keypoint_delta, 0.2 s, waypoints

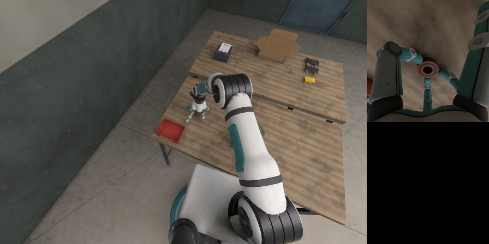R 101 919 593, 0 100 0, 90 0 -43, 45, tips 0 -30 133, 113 -36 129, 18 25 133, -18 25 134, -113 -37 129. Camera 923, 0 87 50, 100 0 0

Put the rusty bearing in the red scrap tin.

R500500499516501495484501509t500504499i498500502m498497498r503496499l501501501
